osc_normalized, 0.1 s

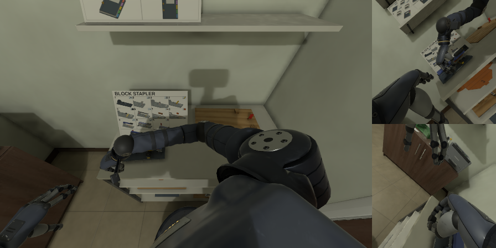R 473 52 894, 3 -3 -100, 60 80 -1, 6, tips 15 32 124, 15 61 125, 7 45 62, -10 42 56, -22 42 50. L 424 225 957, 28 -32 -91, -58 69 -42, 96, tips 15 12 123, 21 -106 124, 4 -106 125, -13 -107 122, -28 -104 102. Base. Head -41 49. Camera 109 -50 1467, 49 -42 -76, -65 -76 0

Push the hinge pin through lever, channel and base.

[0.066, 0.055, -0.055, 0.011, 0.013, 0.003, 1.00, 0.000, 0.000, 0.000, 0.000, 0.000, 0.000, 0.000, 0.000, 0.000, 0.000, 0.000, 0.000, 0.000, 0.000, 0.000, 0.000, 0.000, 0.000, 0.000, 0.000, 0.000, -1.00, 0.000, 0.000, 0.000, 0.000, 0.000, 0.000, 0.000, 0.000, 0.000, 0.000, 0.000, 0.000, 0.000, 0.000, 0.000, 0.000, 0.000, 0.000, 0.000, 0.000]
